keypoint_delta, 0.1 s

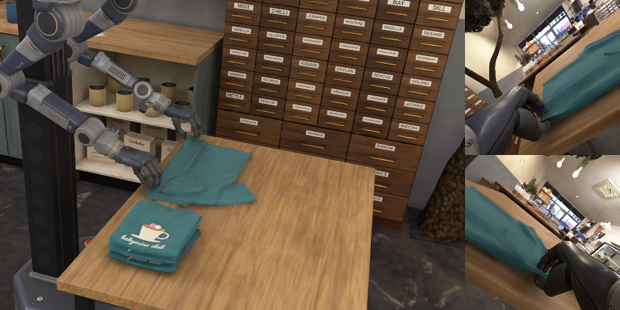R -166 816 1417, 42 90 -12, 87 -44 -23, 13, tips 15 33 124, 21 61 125, 4 61 125, -13 61 122, -27 63 110. L -73 817 1770, 42 90 -11, -87 44 23, 14, tips 15 -33 124, 21 -61 125, 4 -61 125, -13 -61 122, -28 -63 110. Base. Camera 1642, 4 44 90, 100 -9 0

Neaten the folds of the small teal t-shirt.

R500500500492504502507496498t500495500i500504500m500505500r500505500l500505500 L499499499493504503507497499t500505500i500496500m500496500r500495500l501495500 B500500500
